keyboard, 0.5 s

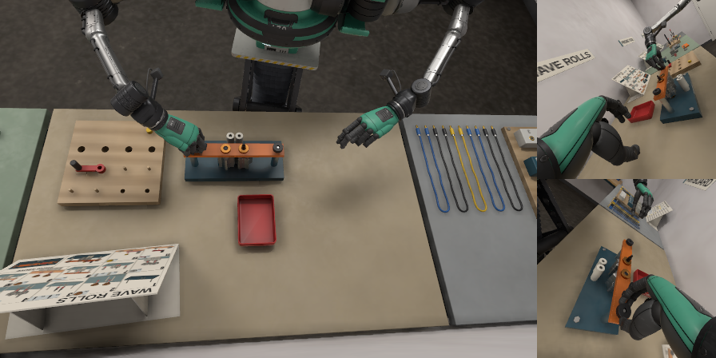R -147 786 438, 1 100 2, 98 -1 -22, 20, tips 9 28 123, 25 62 125, 7 65 126, -10 40 61, -21 40 55. L 299 749 455, -42 87 -27, 74 50 46, 50, tips 15 -14 124, 24 -79 126, 6 -79 126, -10 -41 66, -22 -39 59. Base. Camera 924, 9 91 40, 100 -9 0

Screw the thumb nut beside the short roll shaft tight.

R> s1 e11 x15 thumb 3 0 -1 middle -1 -2 -1 ring 0 1 -4 little -1 1 -3
